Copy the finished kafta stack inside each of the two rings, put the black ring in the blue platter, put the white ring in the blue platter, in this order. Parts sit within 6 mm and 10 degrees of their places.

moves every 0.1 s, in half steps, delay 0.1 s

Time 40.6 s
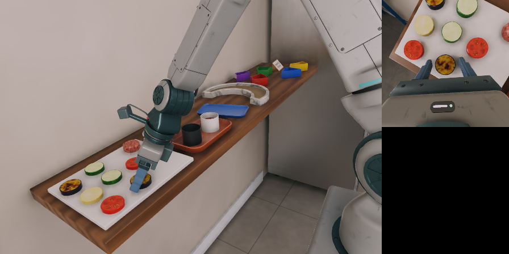C525 R456603391451587503506500600068e537482374

hold
hold
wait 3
R502482501
R506462507500502500500
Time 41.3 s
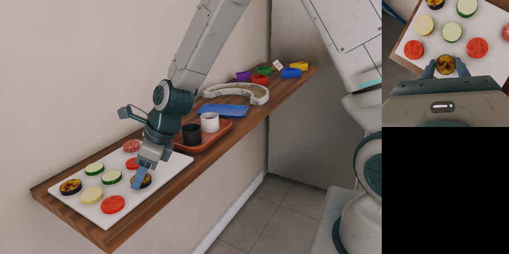C525 R456603391451587503506500600050e537482374

R516448520502506499500
R529450537500510500500
R544462560500514500500e543482490
R558474577500520500500e545488504
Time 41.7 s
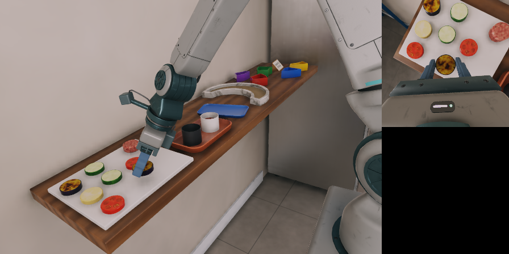C525 R459595395452587505510500600050e541478368

R567484589500522500500e542492509
R570488592500524500500e538496510
R574490597500526500500
R574492597500528500500
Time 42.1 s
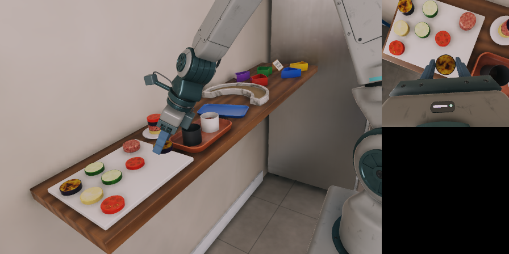C525 R472590412453587512524500597050e550476369

R574492597500528500500
R576492597500528500500
R574490597500528500500
R573492595500528500500
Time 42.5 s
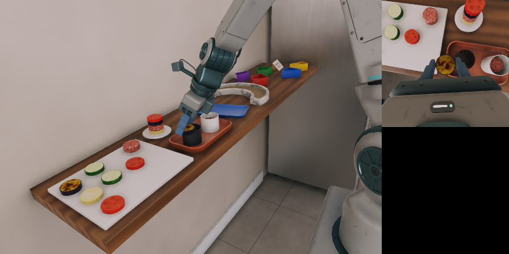C525 R487589431456587520542500591050e555476371

R570492592502526499500
R564494584502522499500
R549502563500518500500
R531510541500516500500
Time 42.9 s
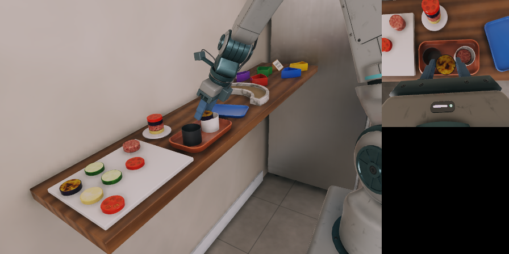C525 R501587449460587528558500582050e557478375

R514510519
hold
R502500499
hold
